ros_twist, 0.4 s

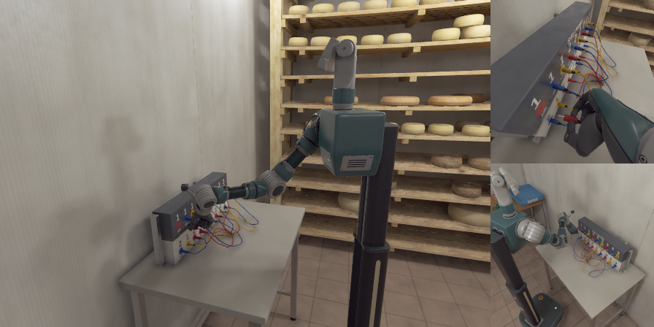R 629 -62 149, 51 3 -86, -34 -91 -24, 2, tips 17 34 107, 19 57 108, 6 45 65, -10 42 58, -21 41 52. Base. Camera 411 1027 733, -1 -96 -27, -100 1 -2

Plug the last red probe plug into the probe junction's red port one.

twist: {linear: {x: 0.030, y: -0.007, z: 0.008}, angular: {x: 0.03, y: 0.05, z: -0.07}}
gripper: {position: 0.001}
thumb: {thumb_x: 0.000, thumb_y: 0.000, thumb_z: 0.000}
index: {index_x: 0.000, index_y: 0.000, index_z: 0.000}
middle: {middle_x: 0.000, middle_y: 0.000, middle_z: 0.000}
ring: {ring_x: 0.000, ring_y: 0.000, ring_z: 0.000}
little: {little_x: 0.000, little_y: 0.000, little_z: 0.000}
cmd_vel: {linear: {x: 0.000, y: 0.000}, angular: {z: 0.000}}
